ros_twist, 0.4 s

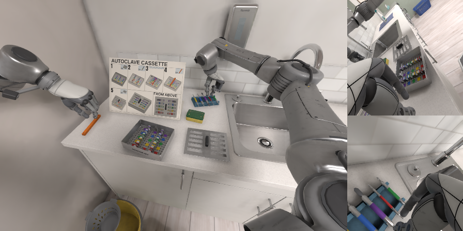R 701 -430 90, -1 17 -99, 2 -99 -17, 3, tips 16 36 133, 17 63 134, 7 47 79, -10 44 71. L 602 168 157, 12 -6 -99, 34 94 -2, 7, tips 16 -34 134, 17 -68 135, 7 -46 79, -11 -43 71. Base. Head -18 41. Camera 138 -26 490, 72 -23 -66, -30 -95 0

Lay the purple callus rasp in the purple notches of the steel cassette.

right_twist: {linear: {x: 0.053, y: -0.003, z: -0.070}, angular: {x: 0.02, y: -0.01, z: -0.32}}
right_gripper: {position: 0.008}
right_thumb: {thumb_x: 0.000, thumb_y: -0.018, thumb_z: 0.005}
right_index: {index_x: -0.005, index_y: 0.026, index_z: 0.006}
right_middle: {middle_x: 0.000, middle_y: 0.001, middle_z: 0.007}
right_ring: {ring_x: -0.001, ring_y: -0.002, ring_z: 0.007}
left_twist: {linear: {x: 0.058, y: 0.135, z: 0.036}, angular: {x: 0.10, y: 0.23, z: 0.19}}
left_gripper: {position: 0.007}
left_thumb: {thumb_x: 0.000, thumb_y: 0.000, thumb_z: 0.000}
left_index: {index_x: 0.000, index_y: 0.000, index_z: 0.000}
left_middle: {middle_x: 0.000, middle_y: -0.002, middle_z: 0.002}
left_ring: {ring_x: 0.000, ring_y: 0.000, ring_z: 0.000}
cmd_vel: {linear: {x: 0.000, y: 0.000}, angular: {z: 0.000}}
head: {pan: 0.00, tilt: 0.00}
